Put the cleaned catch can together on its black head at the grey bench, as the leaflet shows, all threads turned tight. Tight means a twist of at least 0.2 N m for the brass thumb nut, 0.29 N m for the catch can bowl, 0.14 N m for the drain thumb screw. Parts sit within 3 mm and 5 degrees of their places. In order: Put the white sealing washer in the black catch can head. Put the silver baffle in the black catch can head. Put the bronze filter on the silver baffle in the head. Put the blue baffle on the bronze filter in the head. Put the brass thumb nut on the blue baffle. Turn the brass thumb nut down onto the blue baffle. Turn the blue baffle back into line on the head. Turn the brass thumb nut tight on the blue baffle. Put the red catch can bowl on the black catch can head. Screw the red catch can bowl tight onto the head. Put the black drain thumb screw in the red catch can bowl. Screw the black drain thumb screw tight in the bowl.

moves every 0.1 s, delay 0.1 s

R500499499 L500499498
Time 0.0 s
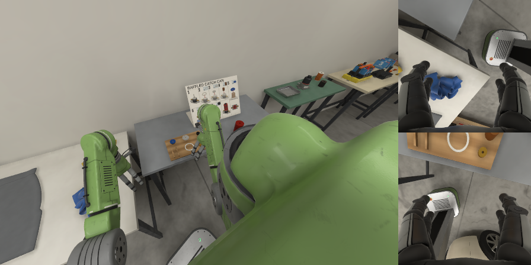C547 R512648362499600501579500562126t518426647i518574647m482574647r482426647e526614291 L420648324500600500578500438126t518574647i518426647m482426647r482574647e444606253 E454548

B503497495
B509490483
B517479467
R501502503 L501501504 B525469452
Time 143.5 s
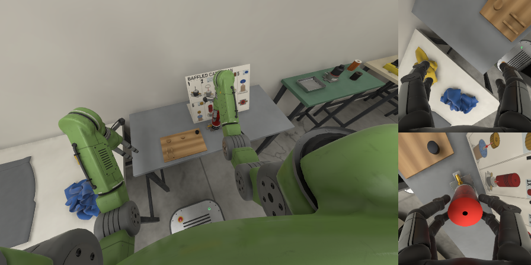C557 R530657388500600500498500600052t518466647i518534647m482534647r482466646e540619316 L413636328490597524581522446126t518574647i518426647m482426647r482574647e444617252 E483557

R500499499500443500500
R500499499500443500500
R500499498500443501500
R500499499500443501500
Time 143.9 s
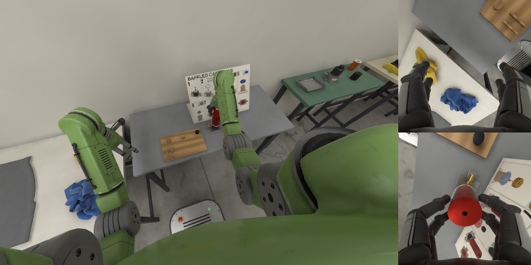C557 R530657388500600500425501566052t518466647i518534647m482534647r482466646e540617315 L413636328490597524581522446126t518574647i518426647m482426647r482574647e444617253 E483557

R501499499500443500500
R500499499500443500500
R500499499500443500500
R500499499501443500500
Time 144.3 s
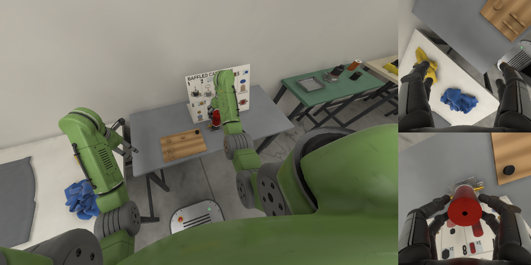C557 R530657388500600499401500489052t518466647i518534647m482534647r482466646e540614314 L413636328490597524581522446126t518574647i518426647m482426647r482574647e444617253 E483557

R500499499501443500500
R500499498500443500500
R500499499500444500500
R501500499500444500500
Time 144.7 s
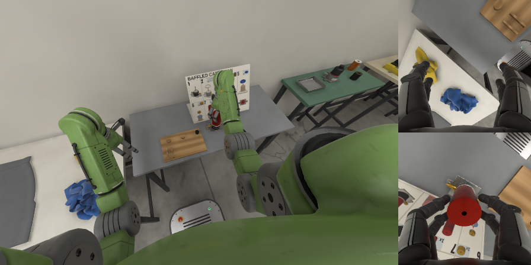C557 R530657388500600500442500418052t518466647i518534647m482534647r482466646e540611313 L413636328490597524581522446126t518574647i518426647m482426647r482574647e444617253 E483557

R500499499500443500500
R500498499501443500500
R500499499500443500500
R501500498500444500500
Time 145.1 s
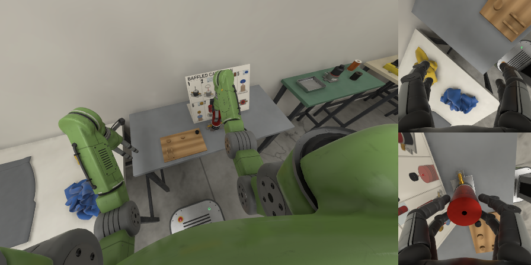C557 R530657388500600500522500402052t518466647i518534647m482534647r482466646e540607313 L413636328490597524581522446126t518574647i518426647m482426647r482574647e444617252 E483557

R500499499500444501500i500499500
R500499499500447500500t500505500i500495500m500495500r500505500
R500499499500452500500
R500499498500467500500t500505500i500495500m500495500
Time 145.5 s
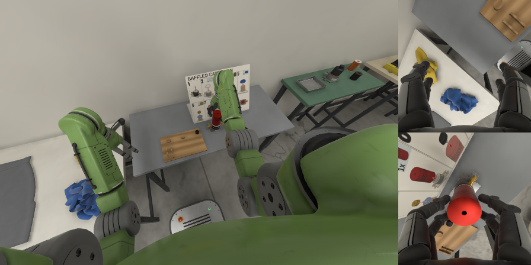C557 R530657388500600500586500449050t518467647i518533647m482533647r482467646e540604312 L413636328490597524581522446126t518574647i518426647m482426647r482574647e444617253 E483557

R500499498500485500500t500499500i500500499m500495500r500505500
Rt500505499i500493499m500493499r500507499e501486498
Rt500512497i500483496m500484496r500516496
Rt500519494i500474492m500476492r500525492
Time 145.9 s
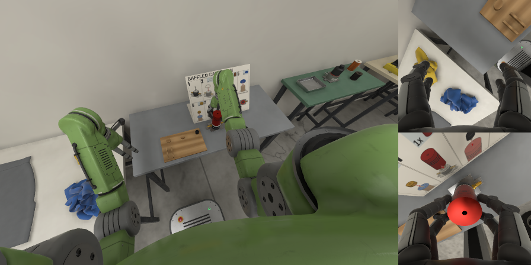C557 R530657388500600499597499477046t518469647i518531647m482530647r482470647e540601312 L413636328490597524581522446126t518574647i518426647m482426647r482574647e444617252 E483557

Ri500474492m500475492
R500499499500513500500m500476492r500524492
R500499499501532500500
R501499499501547500500
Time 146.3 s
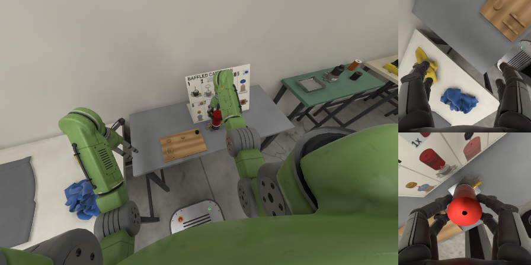C557 R530657388500600499595499470042t519471646i518529646m482528646r482472646e540601312 L413636328490597524581522446126t518574647i518426647m482426647r482574647e444617252 E483557

R501499499500556500500
R501499499500560500500
R501499498500561500500
R501499498500561500500
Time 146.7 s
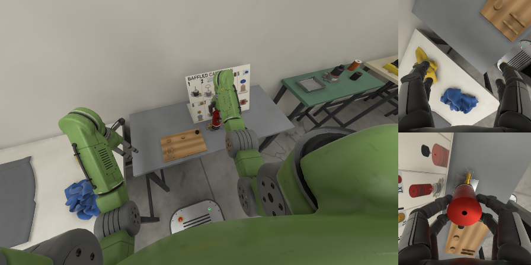C557 R530657388500600500548500412042t519471646i518529646m482528646r482472646e540605312 L413636328490597524581522446126t518574647i518426647m482426647r482574647e445617252 E483557

R501499498500561500500
R501499498500561500500
R501500498500561500500
R501500498500561500500
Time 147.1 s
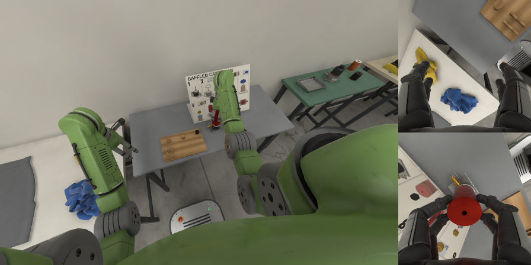C557 R530657388500600500461500408042t519471646i518529646m482528646r482472646e540609312 L413636327490597524581522446126t518574647i518426647m482426647r482574647e445617252 E483557

R501500498500561499500
R501500497500561500500
R501500497500561500500
R500500497499558500500
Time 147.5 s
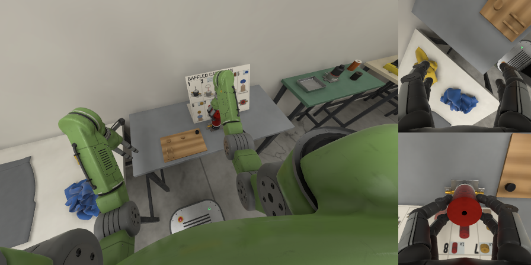C557 R530657388500600500404500473042t519471646i518529646m482528646r482472646e540613313 L413636327490597524581522446126t518574647i518426647m482426647r482574647e445617252 E483557

R500500497499553500500
R500500497500545500500
R500500497500536500500
R500500497500531500500
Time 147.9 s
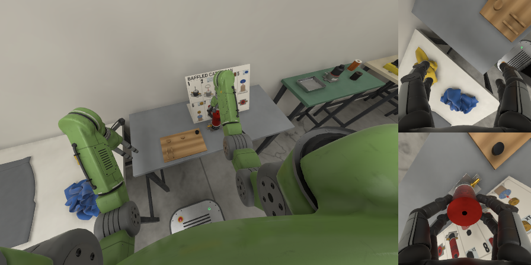C557 R530657388500600500412500548042t519471646i518529646m482528646r482472646e540616314 L413636327490597524581522446126t518574647i518426647m482426647r482574647e444617252 E483557

R500500497500529500500
R500500497499529500500
R500500497499530500500
R499500497500530500500
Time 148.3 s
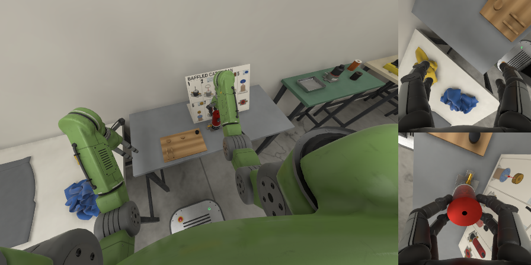C557 R530657388500600500442500581042t519471646i518529646m482528646r482472646e540618315 L413636327490597524581522446126t518574647i518426647m482426647r482574647e445617252 E483557

R499500498500530500500
R500499498500500500500
hold
hold
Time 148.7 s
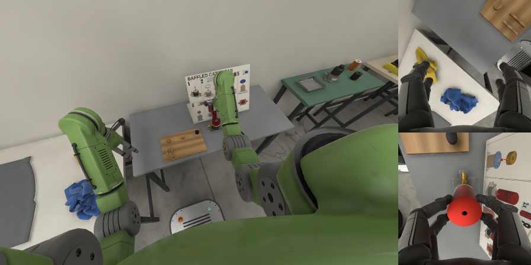C557 R530657388500600500464500593041t519472646i518529646m482528646r482472646e539619315 L413636328490597524581522446126t518574647i518426647m482426647r482574647e444617252 E483557

hold
hold
Rt499515496i501477493m501477493r501522493
Rt499511498i501479494m501480494r501520494
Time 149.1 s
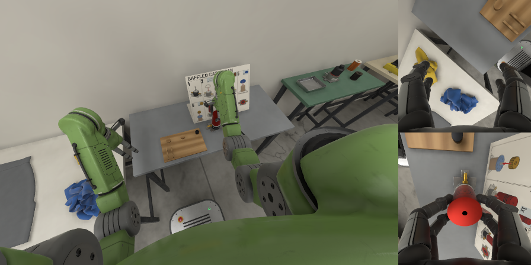C557 R530657388500600500462500592041t520472646i518529646m482528646r482472646e540619315 L413636327490597524581522446126t518574647i518426647m482426647r482574647e444617252 E483557

Rt499496504i501496502m501497502r501503502
Rt499475505i500516504m500522505r500478505
Rt499459501i500536502m500541501r500459501
Rt499461498i500541499m500539499r500461499
Rt499478496i500531496m500526496
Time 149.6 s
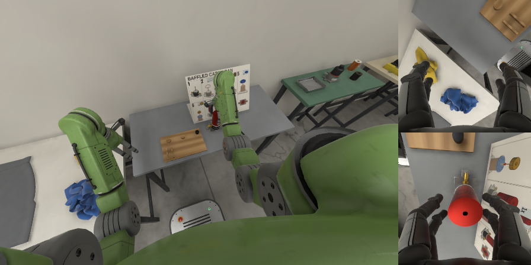C557 R530657388500600500461500592092t519442650i518551651m482554651r482446651e540619315 L413636328490597524581522446126t518574647i518426647m482426647r482574647e444617253 E483557

Rt500490497i500516496m500513496r500487496
Rt500495498m500507498r500493498
Rt500497499
Rt500498500
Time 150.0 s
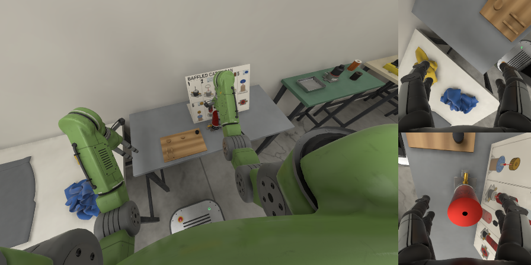C557 R530658388500600500460500592126t519426647i518573647m482573647r482427647e540619315 L413636328490597524581522446126t518574647i518426647m482426647r482574647e444617252 E483557

Rt500502500i500499500m500499500r500501500
R500494498501498500500t500510500i500494500m500493500r500507500
R499487497501495500500t500513500i500488500m500488500r500512500
R495481495504490500500t500511500i500489500m500488500r500512500
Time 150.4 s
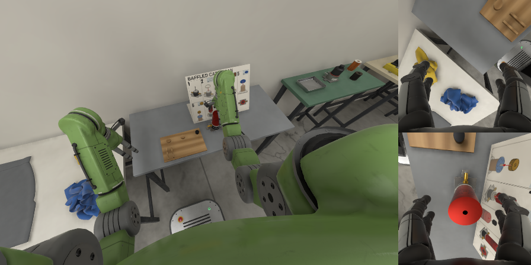C557 R530656388500600501458499591123t518431647i518570647m482570647r482430647e540619315 L413636328490597524581522446126t518574647i518426647m482426647r482574647e444617252 E483557

R489479493507484501500t500508500i500489500m500489500r500511500
R483479492511477500500t500506500i500489500m500489500r500511500
R479480491514472500500t500505500i500489500m500488500r500512500
R477483491514467498500t500505500i500489500m500489500r500511500
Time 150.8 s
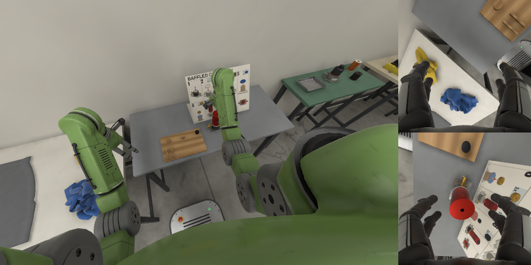C557 R524648386498599513435488575097t518442647i518556647m482556647r482444647e538619310 L413636328490597524581522446126t518574647i518426647m482426647r482574647e444617252 E483557

R474486492514463496500t500506500i500489499m500489498r500511498
R473491492513460494500t500508500i500489494m500488493r500512493
R473495492511458492500t500508499i500488489m500488488r500512488
R474500491509456490500t500509498i500487485m500488486r500512486
